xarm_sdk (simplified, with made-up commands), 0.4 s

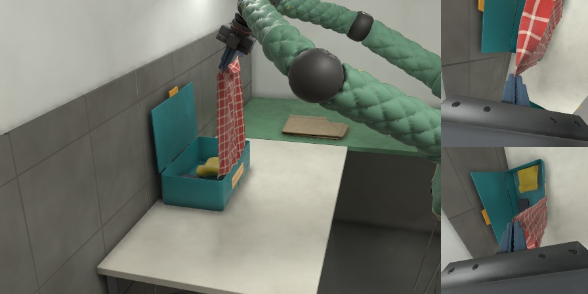R 859 30 512, 44 8 -89, -88 -17 -45, 2. L 818 242 511, 44 8 -89, -88 -16 -45, 2. Base. Camera 91 1622 855, 44 -82 -37, -88 -47 -3
right.set_servo_cartesian([859.4, 30.2, 511.9, -153.3, -0.3, -79.2])
right.set_gripper_position(14)
left.set_servo_cartesian([817.9, 241.6, 510.7, -153.3, -0.2, -79.5])
left.set_gripper_position(16)
base.move(0.0, 0.0, 0.0)

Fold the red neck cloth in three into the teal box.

right.set_servo_cartesian([938.9, 47.4, 509.2, -149.2, 0.0, -79.2])
right.set_gripper_position(1)
left.set_servo_cartesian([898.0, 258.5, 508.9, -149.5, 0.3, -79.5])
left.set_gripper_position(0)
